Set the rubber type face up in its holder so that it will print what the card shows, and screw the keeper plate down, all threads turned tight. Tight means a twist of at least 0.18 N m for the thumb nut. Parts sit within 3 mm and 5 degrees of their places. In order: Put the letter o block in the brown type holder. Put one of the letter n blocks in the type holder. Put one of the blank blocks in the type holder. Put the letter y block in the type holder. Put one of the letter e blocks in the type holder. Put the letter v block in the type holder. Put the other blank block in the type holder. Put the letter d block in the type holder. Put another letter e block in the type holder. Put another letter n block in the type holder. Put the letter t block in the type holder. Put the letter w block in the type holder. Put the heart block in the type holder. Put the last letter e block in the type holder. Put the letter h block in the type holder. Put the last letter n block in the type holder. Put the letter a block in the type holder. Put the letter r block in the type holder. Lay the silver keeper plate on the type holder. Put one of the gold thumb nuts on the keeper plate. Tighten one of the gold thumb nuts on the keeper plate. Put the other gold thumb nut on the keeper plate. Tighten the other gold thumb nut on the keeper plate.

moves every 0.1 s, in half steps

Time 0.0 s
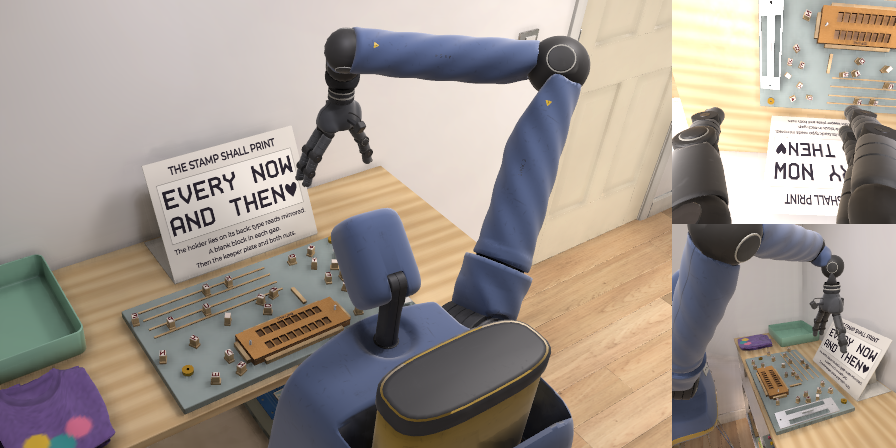C537 R517753646500600500417500445152t500408677i515590678m485590678e620663603

R499498497
R499492497
R499482497e501488503
R500468496e503472504
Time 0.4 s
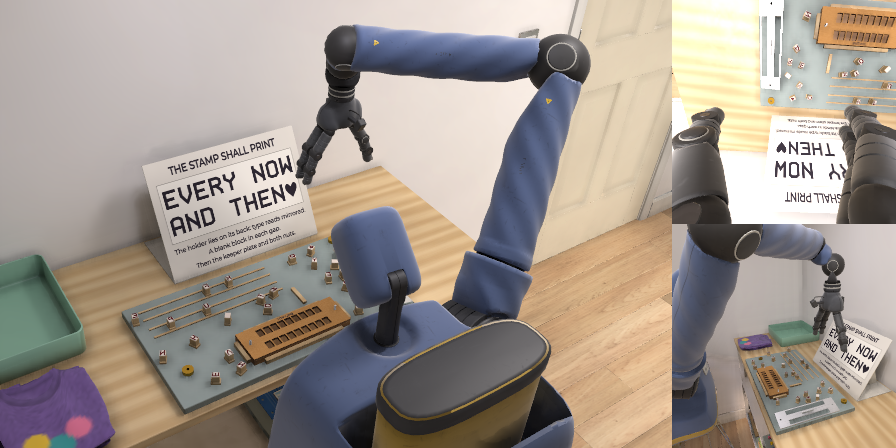C537 R517752646500600500417500445152t500408677i515590678m485590678e620662603

R498454495e503460504
R500444496e499458502
R499444497e500458500
R499452497e501460503
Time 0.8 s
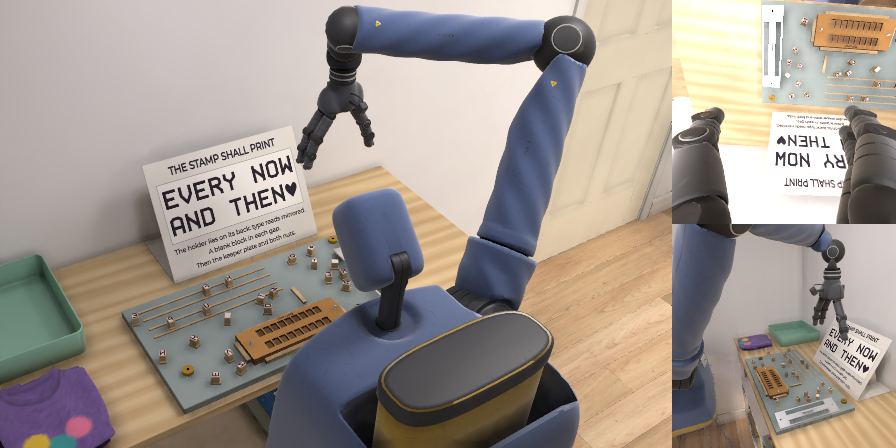C537 R517740646500600500417500445152t500408677i515590678m485590678e620653603

R499456497e500460504
R499456497e500460504
R499454497e501460503
R499456497e501462503
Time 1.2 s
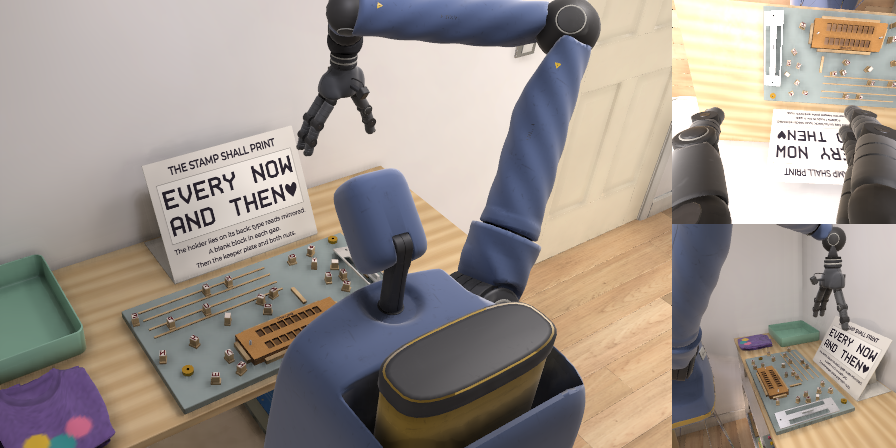C537 R517731646500600500417500445152t500408677i515590678m485590678e620643603

R499458497e502464505
R500458496e502464505
R500462496e503464506
R499474497e504472509
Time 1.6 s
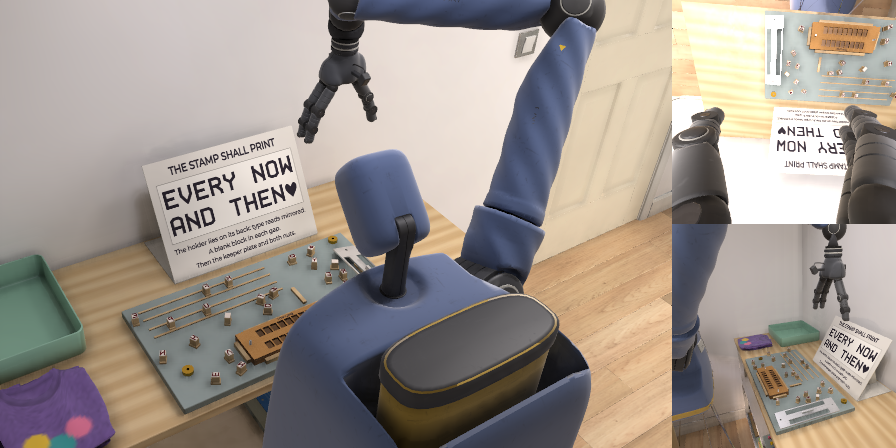C537 R517723646500600500417500445152t500408677i515590678m485590678e620635603

hold
hold
hold
R498494495
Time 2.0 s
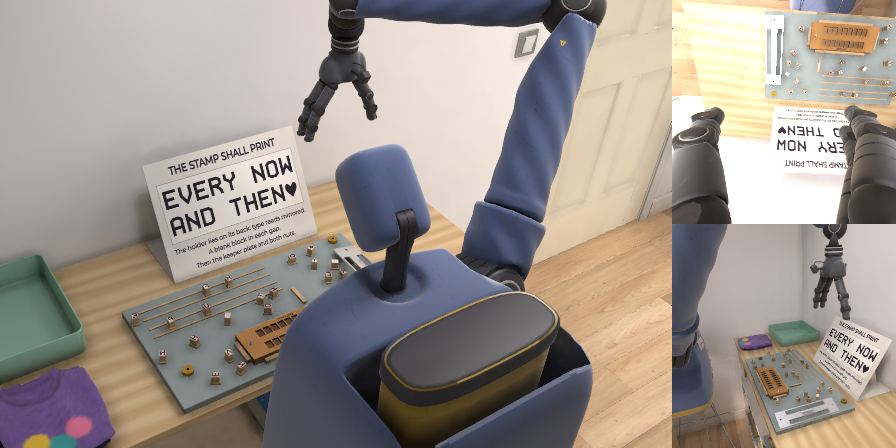C537 R517723646500600500417500445152t500408677i515590678m485590678e621633604

hold
B498500500
B490499499
B476497498
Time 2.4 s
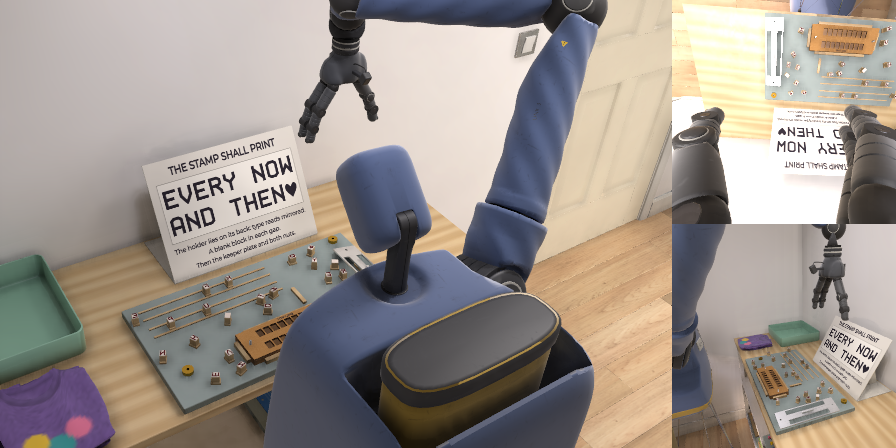C537 R518723644500600500417500445152t500408677i515590678m485590678e622633602

B462494497
B451493496
B444493495
B442492495
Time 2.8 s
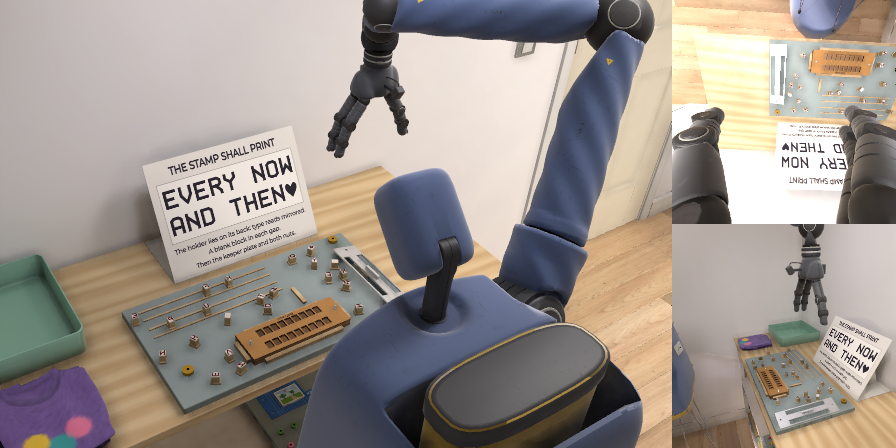C537 R534722629500600500416500446152t500408677i515590678m485590678e637633586

B445492496
B453494496
B464496497
B478497498
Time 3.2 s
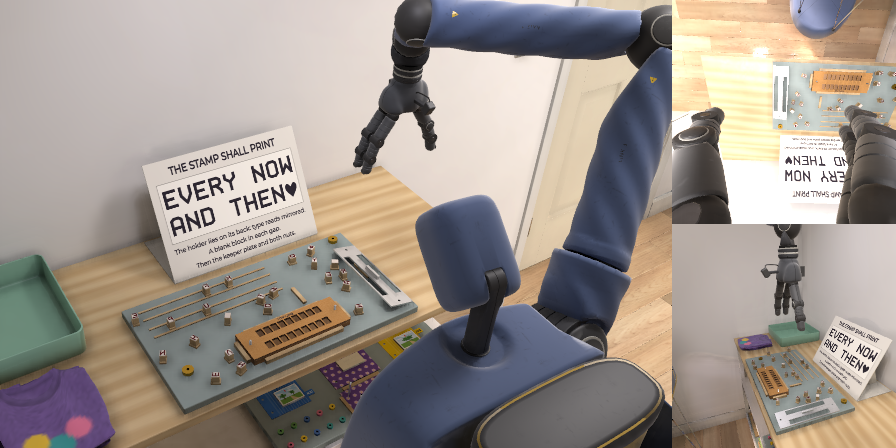C537 R549722614500600500415500447152t500408677i515590678m485590678e650633571

hold
hold
hold
hold
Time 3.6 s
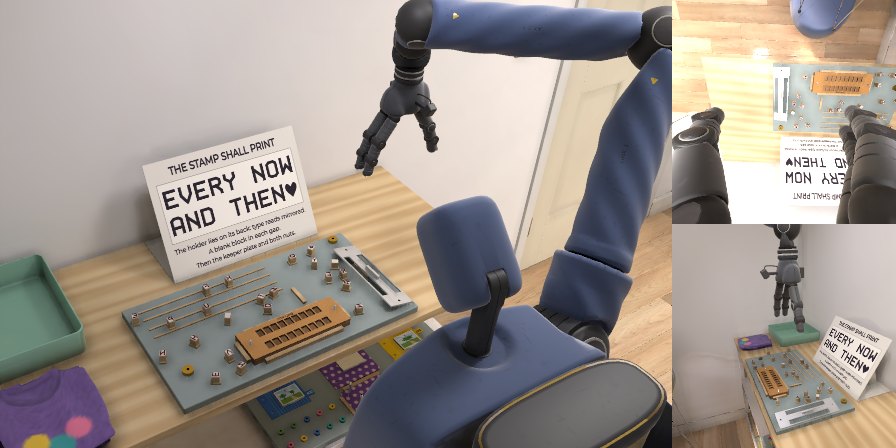C537 R549723614500600500415500447152t500408677i515590678m485590678e652633569

hold
hold
hold
hold
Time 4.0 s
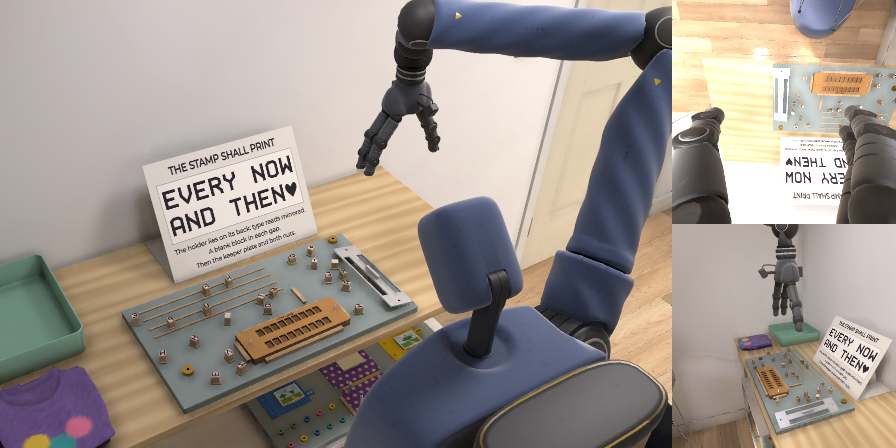C537 R550723613500600500415500447152t500408677i515590678m485590678e652633569

hold
hold
hold
E503492
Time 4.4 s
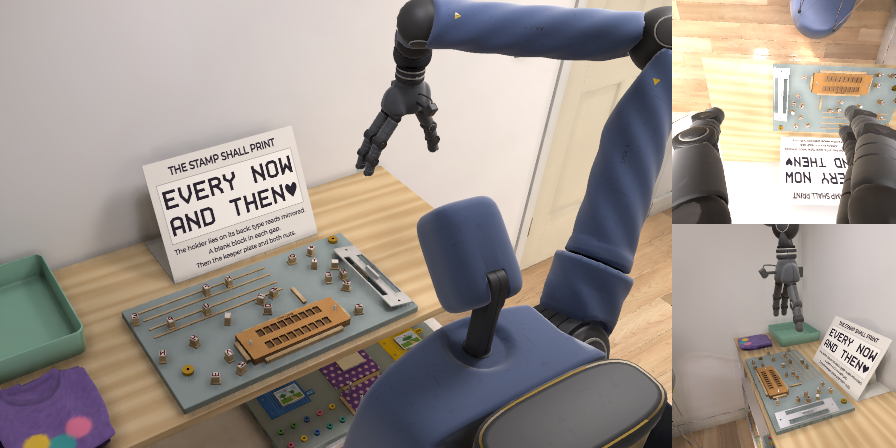C537 R550723613500600500415500447152t500408677i515590678m485590678e652633569

E507482
E509478
hold
hold
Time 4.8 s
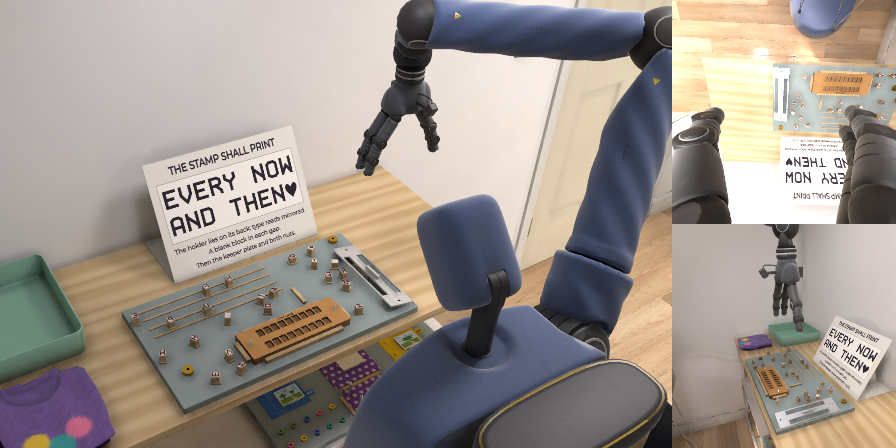C537 R550723614500600500415500447152t500408677i515590678m485590678e652633569

hold
hold
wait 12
Rt500492495i500501498m500514493
Rt500504501i500487504m500515492
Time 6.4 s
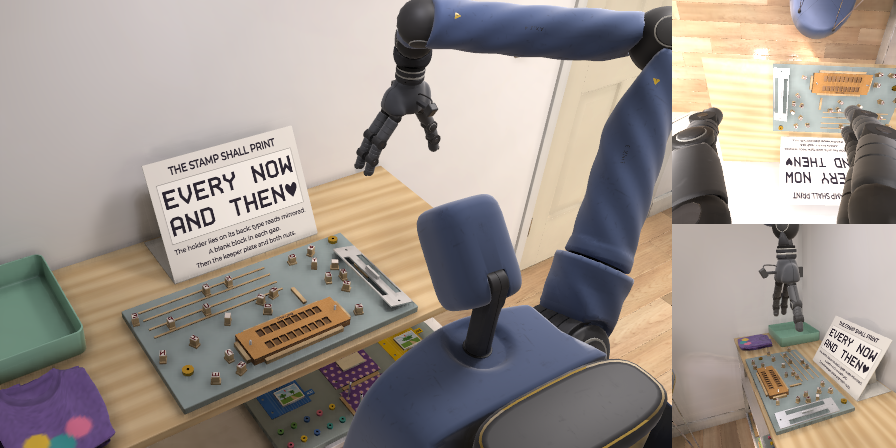C537 R550723613500600500415500447152t500406676i515590678m485593677e652633569

Rt500520508i500484505m500515492
Rt500520508i500484505m500515491
Rt500520507i500484504m500514491
Rt500521505i500483503m500514490
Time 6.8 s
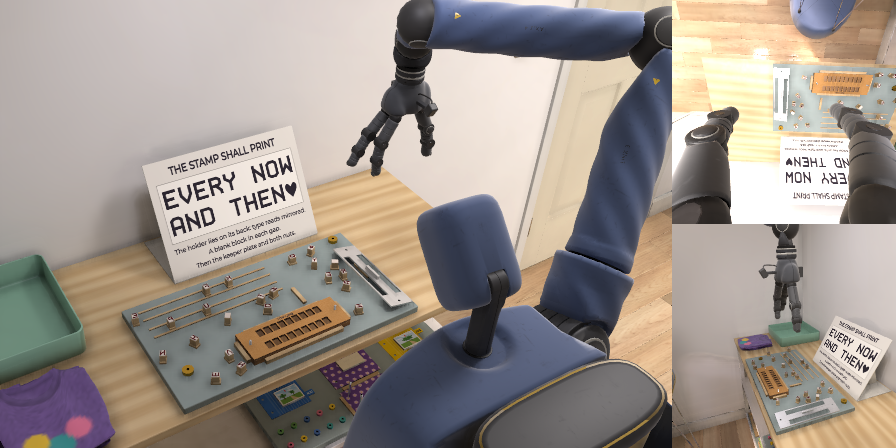C537 R550723613500600500415500447141t500429684i515569684m485615664e652633569

Rt500521504i500483502m500511491
Rt500515503i500483502m500509493
Rt500510501i500483501
Rt500506500i500484500
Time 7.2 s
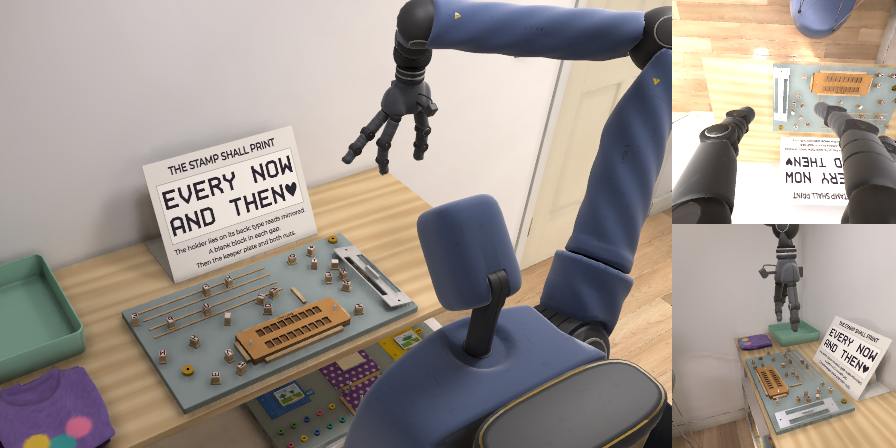C537 R550723613500600500415500447116t500448687i515548686m485626655e652633569

hold
Rt500504500i500493499
Rt500505499i500495498
Ri500495498
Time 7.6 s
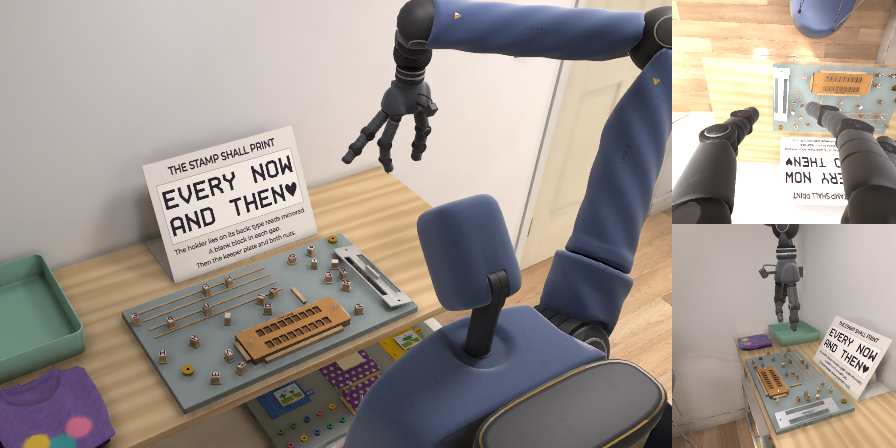C537 R550723613500600500415500447105t500454687i515537684m485626655e652633569

R498496495t500504499i500495498
R499494493t500505499i500495498
Rt500506499i500495498
Rt500506499i500495498
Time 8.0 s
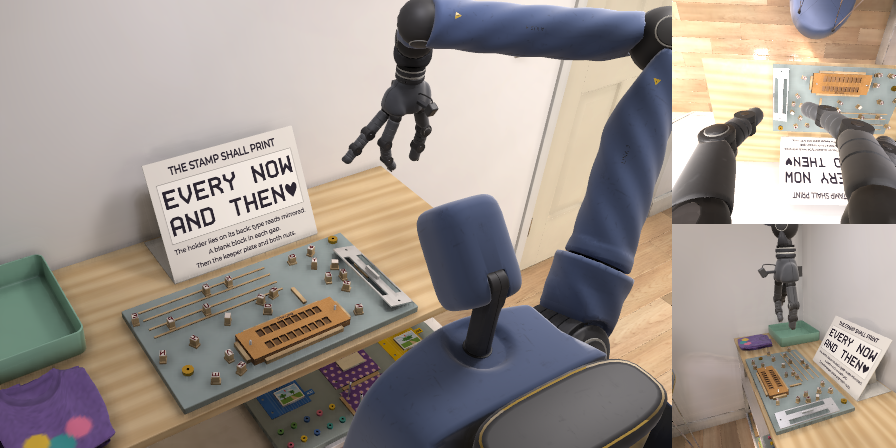C537 R550722613500600500415500447097t500459686i515532682m485626655e652633568

Rt500505499i500495498
Rt500505498i500496497
R497490496t500505498i500496497
R497472496t500505498i500497498
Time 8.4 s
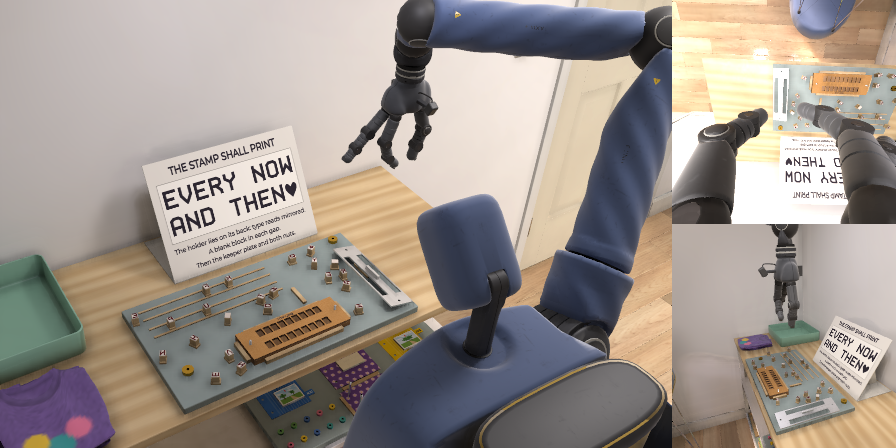C537 R550721613500600500415500447086t500467683i515526678m485626655e652633568

R495472497500498500500t500506497
R488506498500492500500t500506497
R477550504500486500500t500507497
R468582508500480500500t500507496e480528544
